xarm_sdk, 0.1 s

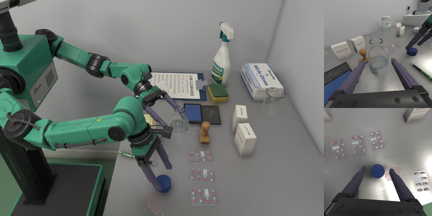R 629 -399 51, 40 -15 -90, -34 -94 0, 70. L 653 -178 80, 71 -62 -34, -66 -75 0, 80. Camera 646 -865 676, -4 78 -62, 100 5 0
right.set_servo_cartesian([629.3, -399.5, 51.0, 179.7, -25.3, -19.6])
right.set_gripper_position(744)
left.set_servo_cartesian([653.4, -177.5, 80.0, -179.6, -70.0, -41.5])
left.set_gripper_position(850)

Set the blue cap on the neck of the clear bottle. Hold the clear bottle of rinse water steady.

right.set_servo_cartesian([628.1, -399.9, 27.0, 179.8, -25.2, -19.6])
left.set_servo_cartesian([679.0, -198.9, 68.0, -179.2, -70.3, -41.7])
